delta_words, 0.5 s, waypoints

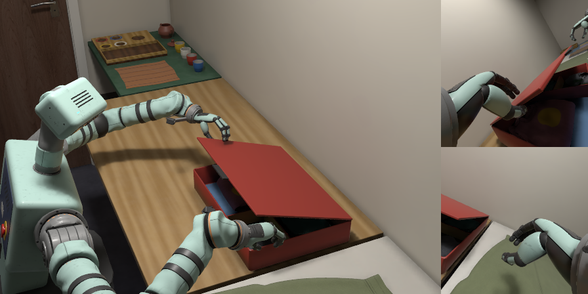R 89 902 1066, 21 89 41, 94 -30 16, 26, tips 13 20 104, 18 58 106, 4 59 105. L -23 934 1612, 41 75 -52, -76 60 25, 26, tips 13 -20 104, 18 -58 105, 3 -59 105. Base. Camera 1882, -1 51 86, 100 2 0

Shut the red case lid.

R right 0 close 1t500500500m500500500 L left 10 down 30 near 5 tipaway 6 cw 1 tipright 3 close 1t500499501i500500500m500500500 B500500500
